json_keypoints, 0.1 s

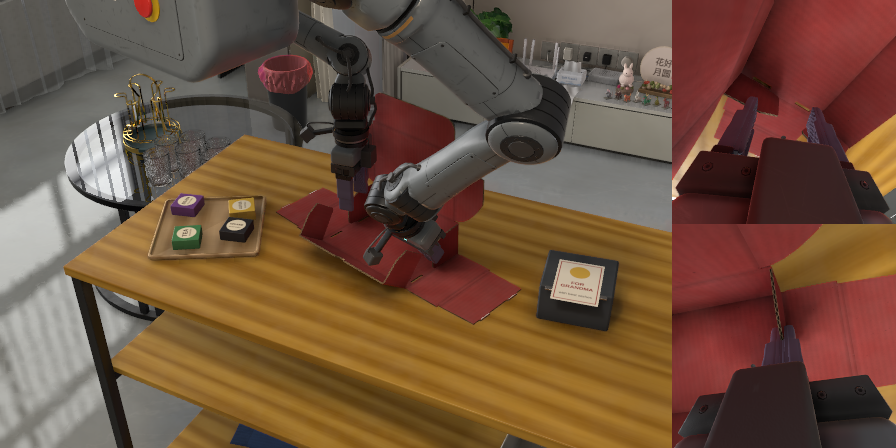R 387 -129 39, 57 -3 -82, -5 -100 0, 3. L 396 82 80, 1 1 -100, -94 -33 -1, 61. Base. Camera -628 -902 933, 59 60 -54, 69 -72 -4
{"right": {"points": [318.3, -125.5, 137.5, 387.3, -117.4, 38.9, 386.1, -140.1, 38.9]}, "left": {"points": [394.2, 80.9, 199.6, 357.5, 68.4, 79.1, 434.0, 94.9, 80.2]}, "base": [0.0, 0.0, 0.000]}

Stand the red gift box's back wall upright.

{"right": {"points": [320.5, -125.9, 129.8, 389.2, -113.6, 30.9, 387.4, -146.2, 31.0]}, "left": {"points": [395.9, 82.5, 191.7, 356.4, 69.0, 71.9, 434.1, 95.8, 71.5]}, "base": [0.1, 0.0, 0.000]}
